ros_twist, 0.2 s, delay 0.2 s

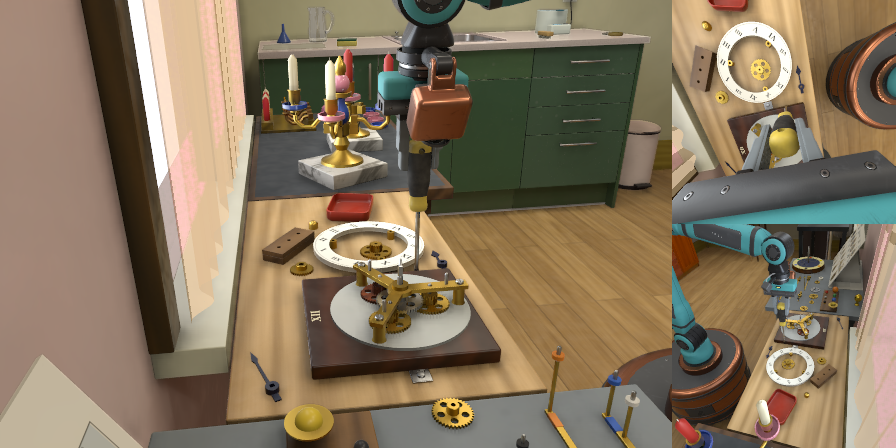R 633 138 189, 3 -7 -100, -93 -36 0, 32. Camera 548 897 417, 24 -89 -39, -97 -25 -3

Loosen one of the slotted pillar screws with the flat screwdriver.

twist: {linear: {x: 0.000, y: 0.000, z: 0.000}, angular: {x: 0.00, y: 0.00, z: 0.00}}
gripper: {position: 0.030}
